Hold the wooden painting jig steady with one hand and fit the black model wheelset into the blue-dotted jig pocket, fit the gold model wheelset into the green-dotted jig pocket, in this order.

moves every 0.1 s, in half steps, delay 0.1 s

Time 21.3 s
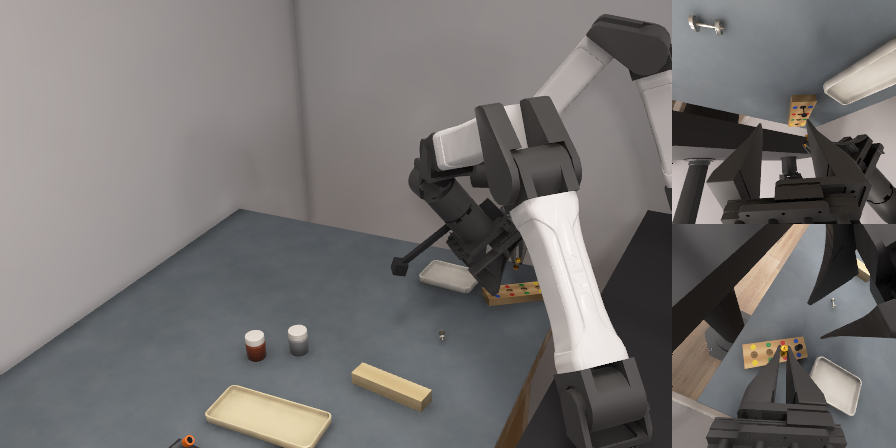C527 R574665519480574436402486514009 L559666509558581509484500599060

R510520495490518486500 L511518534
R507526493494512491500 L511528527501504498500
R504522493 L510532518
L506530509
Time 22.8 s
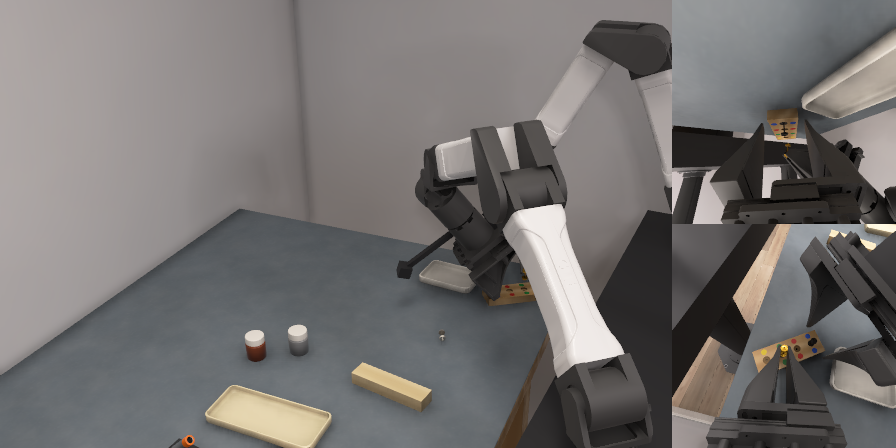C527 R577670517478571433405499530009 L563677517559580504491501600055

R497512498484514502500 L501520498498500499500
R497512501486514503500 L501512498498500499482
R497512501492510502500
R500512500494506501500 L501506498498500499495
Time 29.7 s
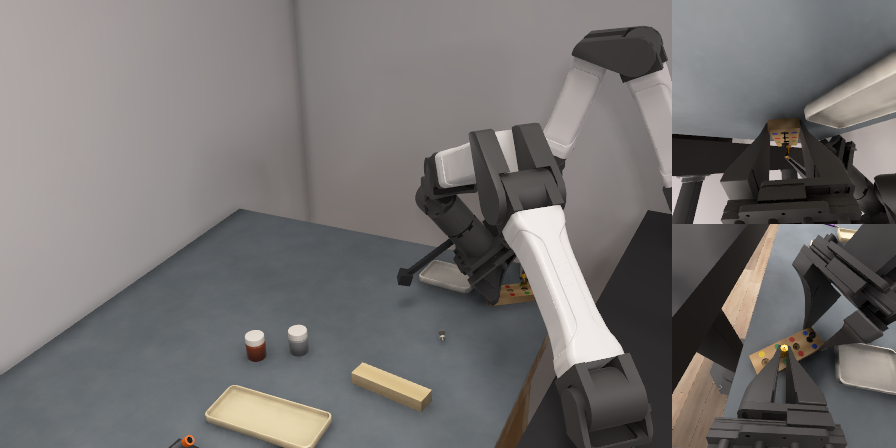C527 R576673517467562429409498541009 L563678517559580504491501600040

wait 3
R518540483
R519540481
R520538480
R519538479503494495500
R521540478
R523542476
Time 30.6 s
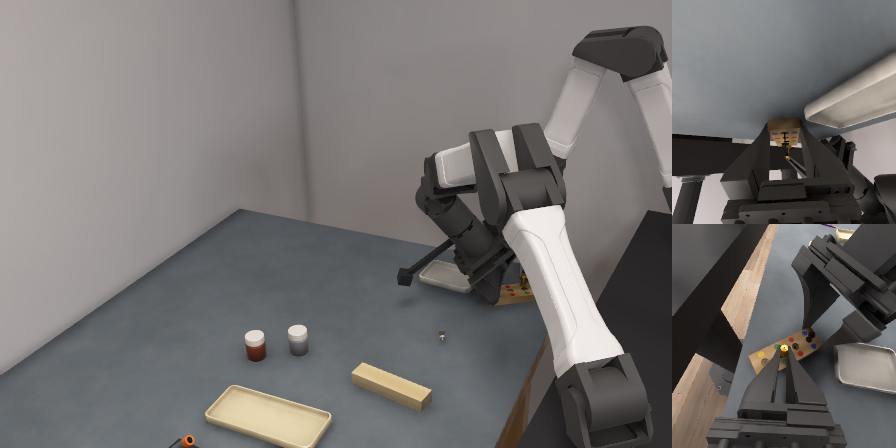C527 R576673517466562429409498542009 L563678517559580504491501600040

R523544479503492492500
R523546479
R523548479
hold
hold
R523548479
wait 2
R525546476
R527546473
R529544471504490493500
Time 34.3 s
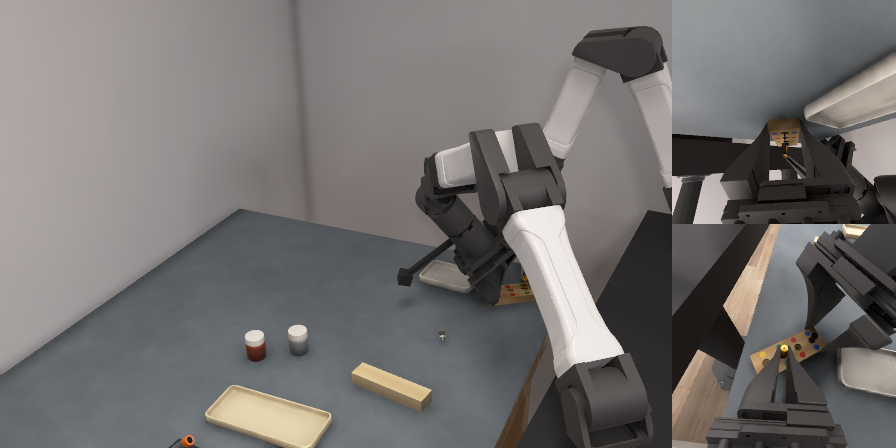C527 R577673516470565430407499538009 L563678517559580504491501600040

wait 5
R524538478
R523540479
R523542479
R521546478
R521548478
R523552476
hold
hold
R521550478501492491500
hold
hold
R523554476
hold
R520552477501492491500
hold
R519552479
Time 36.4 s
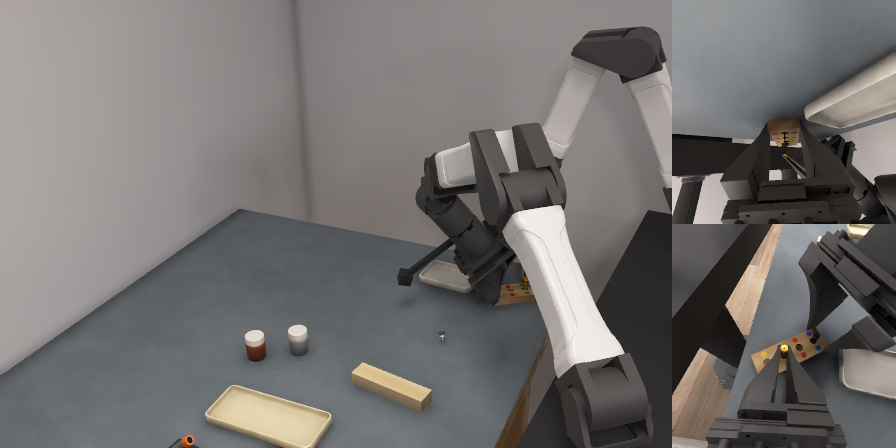C527 R577674516472565429407500537009 L563678517559580504491501600040

R519554479
R519556479
R521556478
hold
R521560478
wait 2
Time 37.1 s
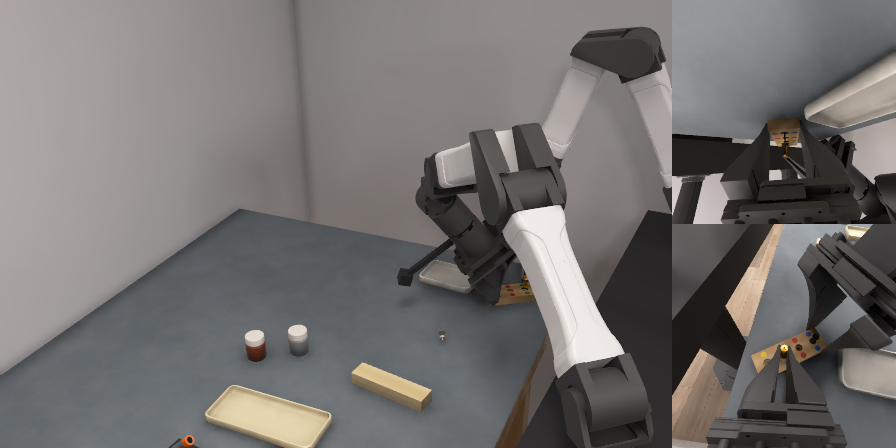C527 R577674516472564428407501537009 L563678517559580504491501600040

hold
R519558479
R517558478
hold
hold
R517560478
hold
R517560478
R519562479
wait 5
R518548480
R516534482506490494500
hold
R516542479
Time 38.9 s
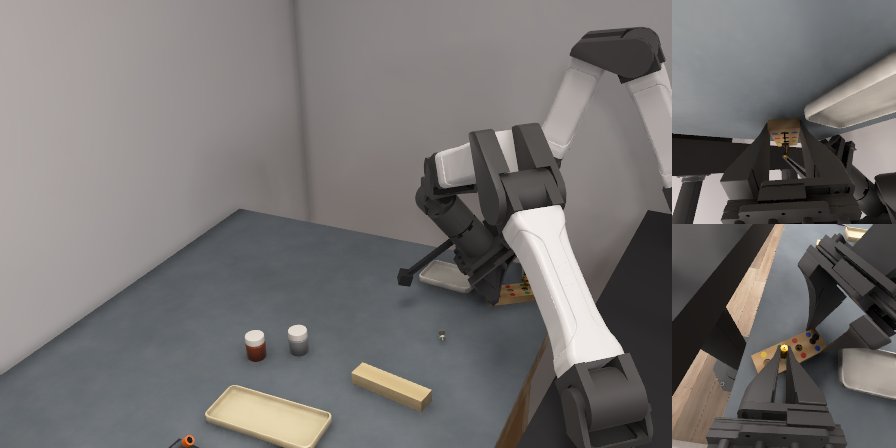C527 R577673516471563428407499537009 L563678517559580504491501600040

R516544479505492492500
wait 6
R516548479
R516554479504492491500
R516558479
R516562479
R516566479
R513564480
hold
hold
R515564481
hold
hold
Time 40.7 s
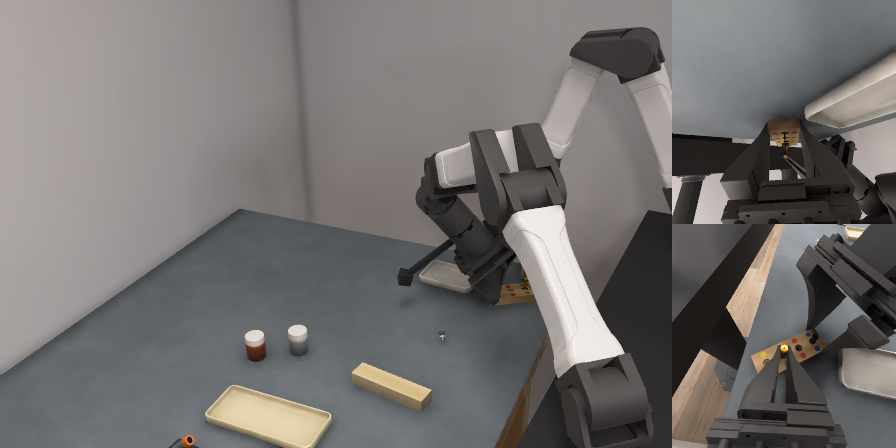C527 R577674516472563428407501537009 L563678517559580504491501600040

hold
R513568480
hold
R500500500500500500500 L500500500500500500500
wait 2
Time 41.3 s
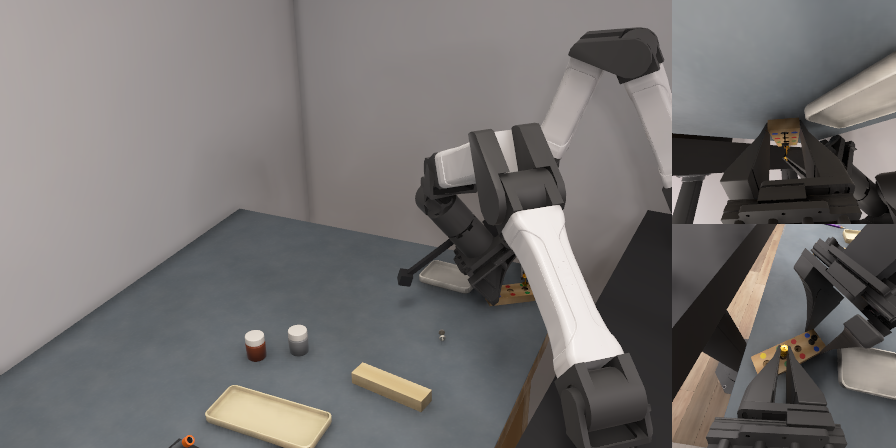C527 R577672516472561426407503538009 L563678517560580504491501600040

hold
hold
hold
hold
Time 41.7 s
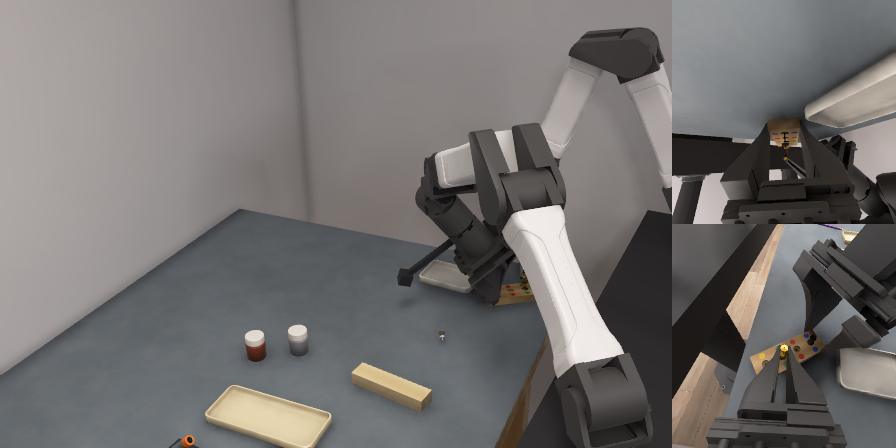C527 R577672516471562427407501538009 L563678517560580504491501600040

hold
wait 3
R508514495
R509516497
R509512497
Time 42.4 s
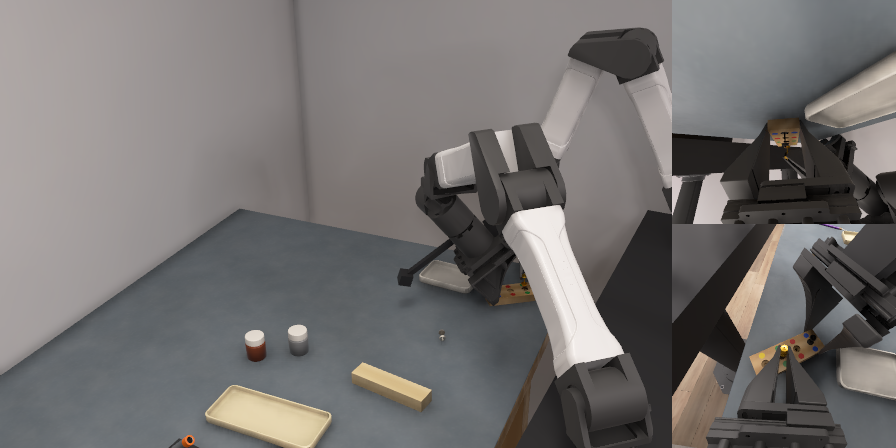C527 R577672517470562427407500538009 L563678517560580504491501600040

R510510495
R510512495
R510516495
R510518495
R510518495
hold
R510520495500500493500
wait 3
R509504497502500494500
R506492499502500497500
hold
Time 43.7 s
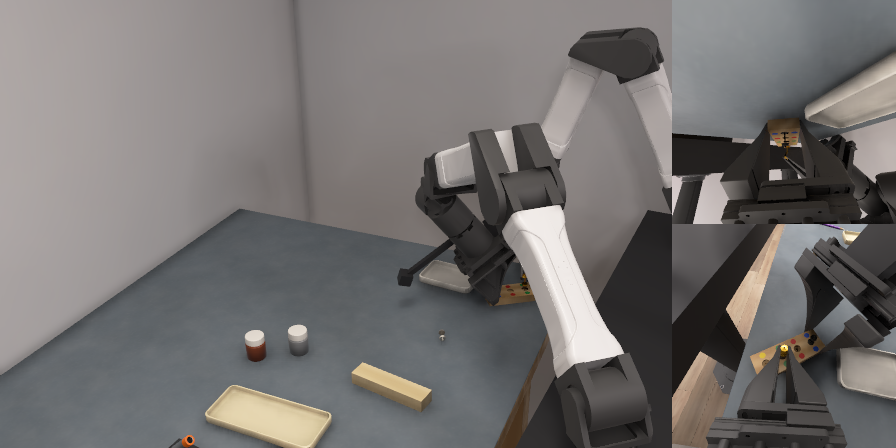C527 R577671517471562427407501538009 L563678517560580504491501600040

R502500497
hold
hold
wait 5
R500506500509500497500
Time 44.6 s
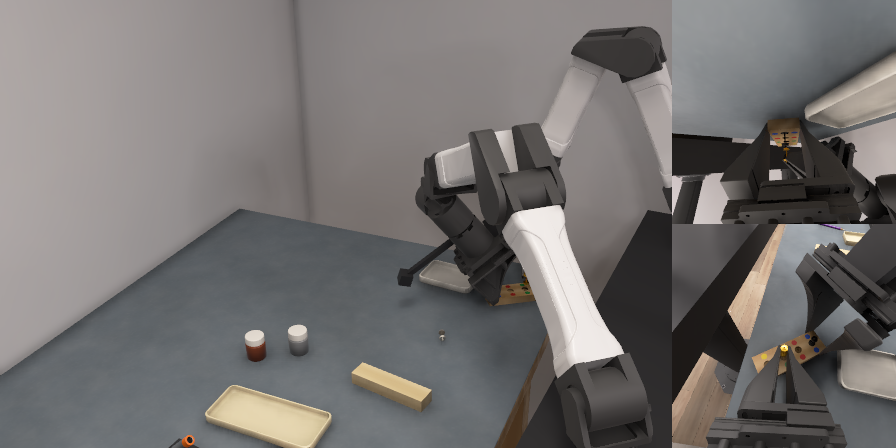C527 R577671516471562427407501538009 L563678517560580504491501600040

R497508501518500495500
R494508501519500493500
R494506501518502495500
R497508501
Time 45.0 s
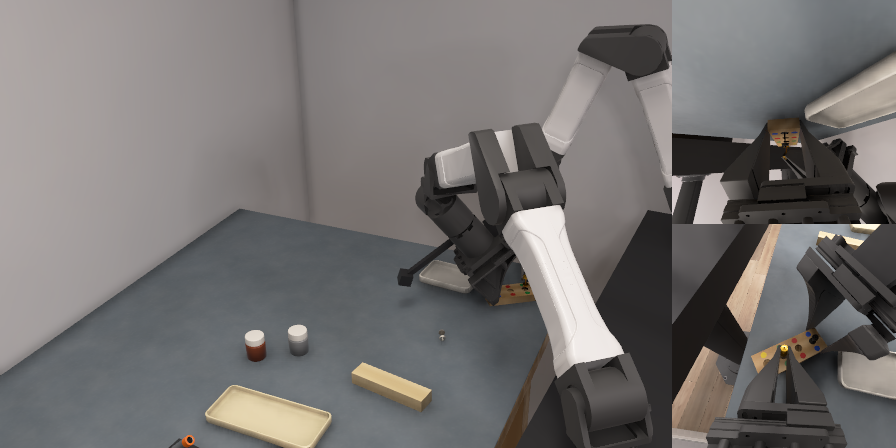C527 R577673516474570434407501538009 L563678517560580504491501600040

R498506499506500499500
R498504499503500499500
hold
R500502500
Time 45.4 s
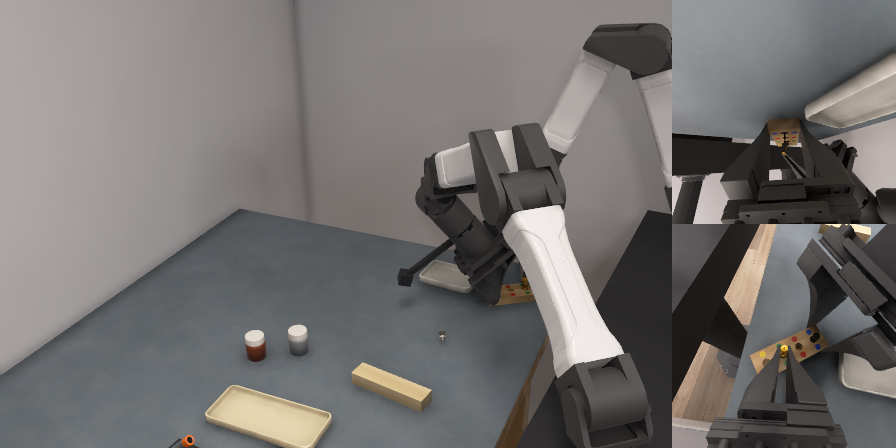C527 R576674516474573436408500538009 L563678517560580504491501600040

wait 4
R503504499
R506508499499500497500
R506510499
R503510499
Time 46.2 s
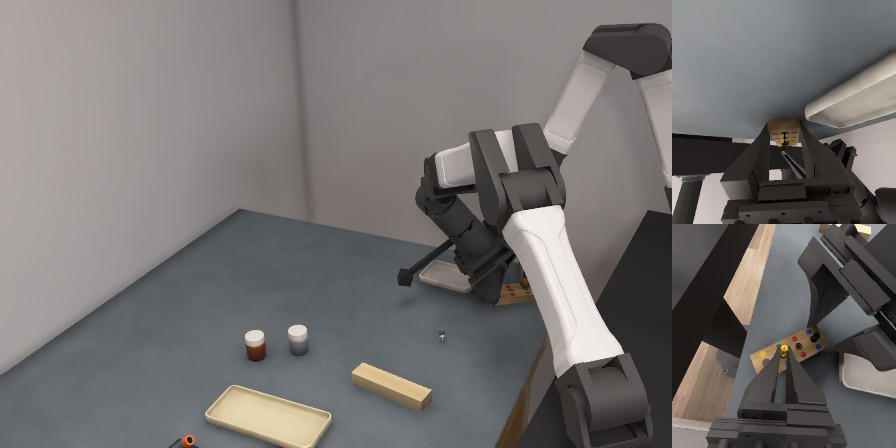C527 R577674516474573436408501539009 L563678517560580504491501600040

R503508499
R503510499
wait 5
R501504503502500501500
R497500505
hold
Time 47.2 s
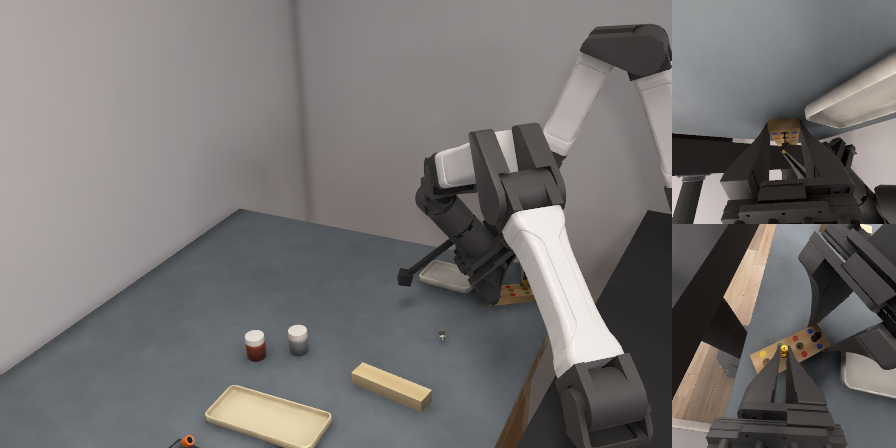C527 R577675516473572436408500539009 L563678517560580504492501600040

R498502506
R499506504
R499508502501500498500
R503508499
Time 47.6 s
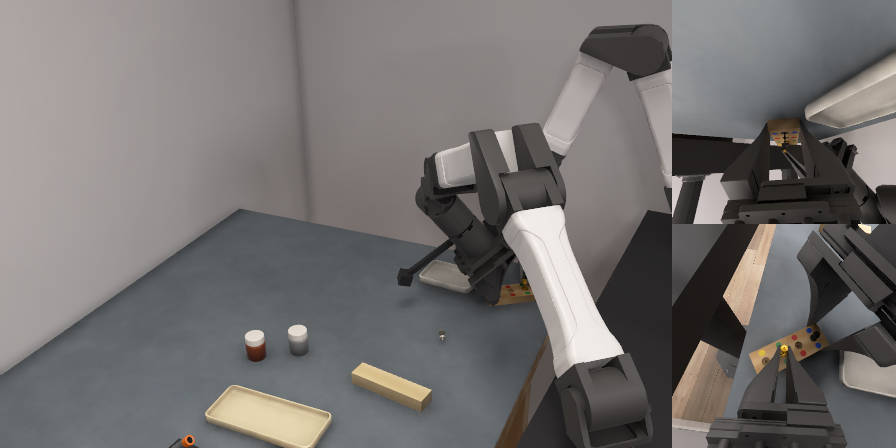C527 R577675517474572436408500538009 L563678517560580504491501600040

hold
R503506499
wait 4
R504508501501500498510
hold
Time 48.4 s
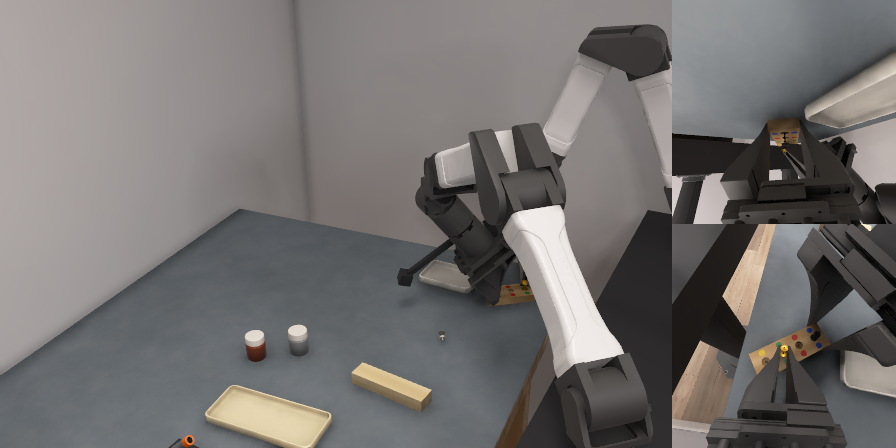C527 R577675516474572436408500538009 L563678517560580504492501600040

R503506499
hold
hold
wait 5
R503482507503500499500 L500500500500500500515
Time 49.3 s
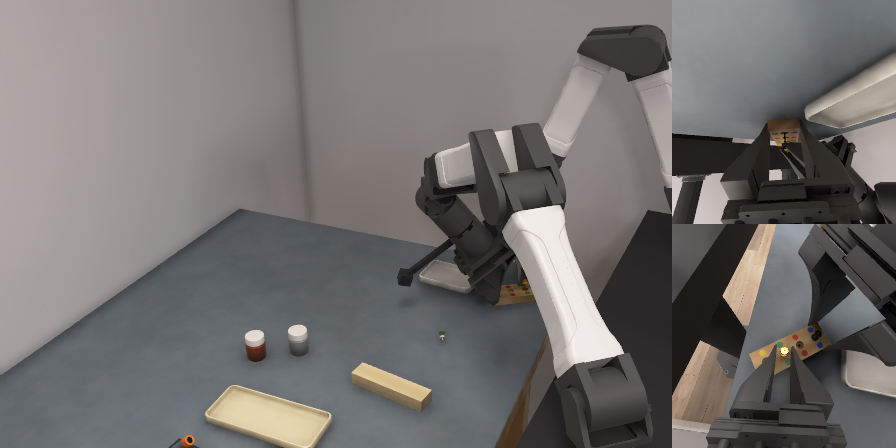C527 R577675516474572436408501538019 L563678517560580504492501600040

R505458515504500501500
R509438527 L502502501
R514434540
R523438553
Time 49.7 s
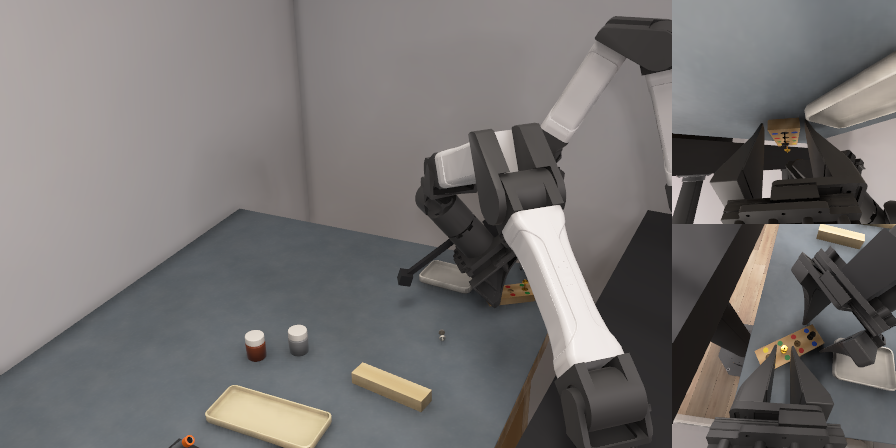C527 R579665521474573437408500539019 L563678517560580504492501600055

R528446556500498500500 L500496500
R524454554 L497470501502500501500
R520462546 L493440500503498502500
R510476528500500500500 L490424489504494501500
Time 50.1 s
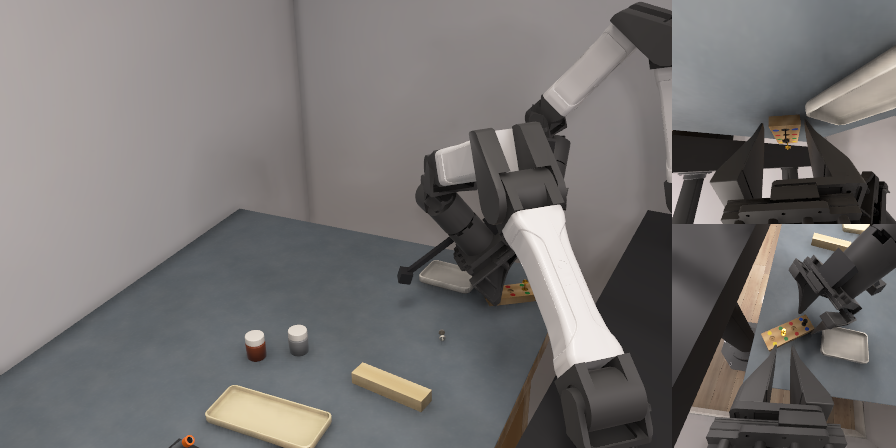C527 R584656531474573436407501538019 L562674517559580505491501600055

R504490512 L483424472503488499500
L473440446500478500500
L466456428500470500500
L470470425500470500500
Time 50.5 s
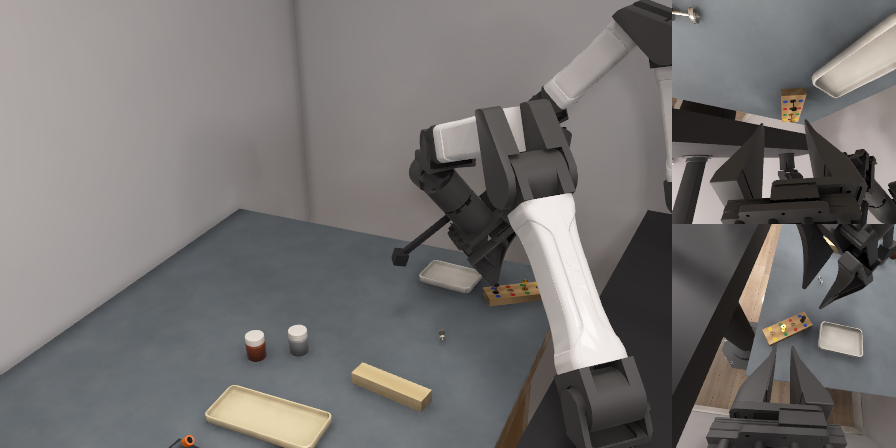C527 R584655533475573436407501538019 L558663510558580512481499598055

L477476437500476500500
L489484462500486500500
hold
hold
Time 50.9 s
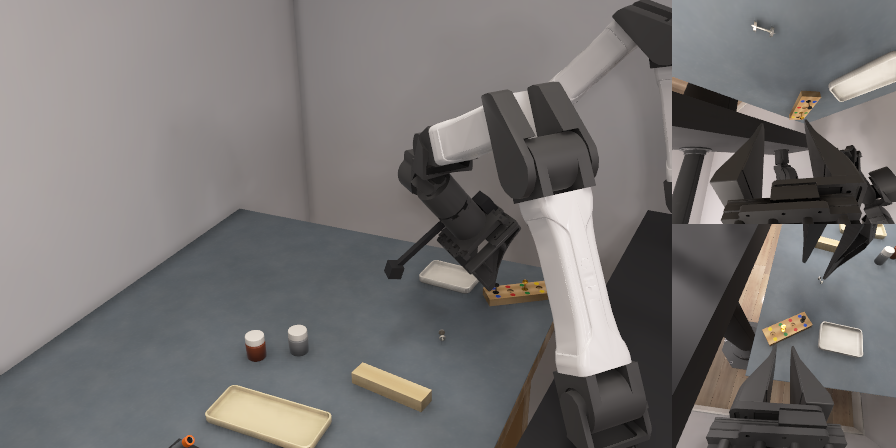C527 R584655533475573436407501538019 L554659500556581520467499594055

hold
hold
hold
hold
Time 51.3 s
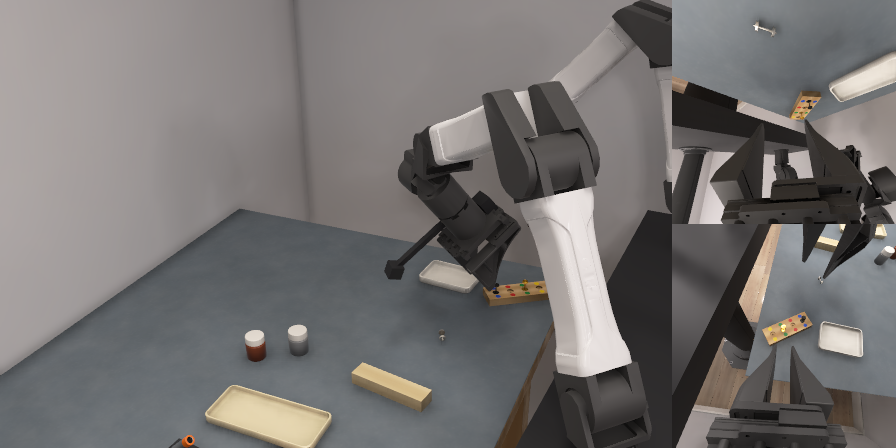C527 R584655533475573436407501538019 L554659500556581520467499594055

hold
hold
hold
hold
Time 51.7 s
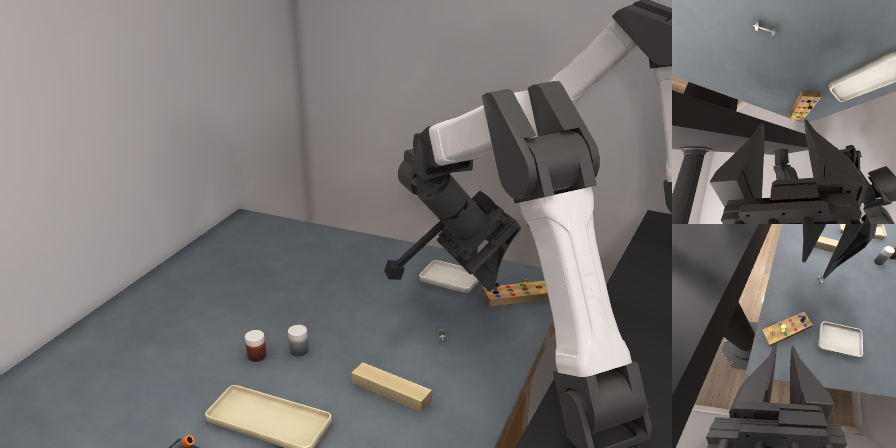C527 R584655533475573436407501538019 L554659500556581520467499594055

done
